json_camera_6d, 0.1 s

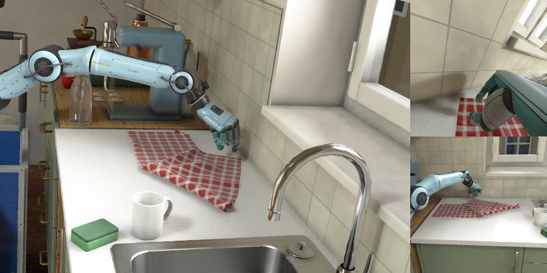R 73 33 1878, 12 87 48, 88 14 -46, 16, tips 18 32 148, 18 80 150, 8 52 88, -12 48 79, -25 47 71. Camera 711, 11 -93 -34
{"arm": {"position": [0.073, 0.033, 1.878], "rotation": [0.467, -0.476, 0.745, 0.876, 0.137, -0.462], "gripper": 0.016, "thumb": [0.018, 0.032, 0.148], "index": [0.018, 0.080, 0.150], "middle": [0.008, 0.052, 0.088], "ring": [-0.012, 0.048, 0.079], "little": [-0.025, 0.047, 0.071]}}

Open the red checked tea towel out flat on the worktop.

{"arm": {"position": [0.080, 0.037, 1.882], "rotation": [0.608, -0.527, 0.595, 0.771, 0.210, -0.601], "gripper": 0.016, "thumb": [0.017, 0.031, 0.148], "index": [0.018, 0.079, 0.150], "middle": [0.007, 0.051, 0.089], "ring": [-0.012, 0.048, 0.079], "little": [-0.026, 0.047, 0.071]}}
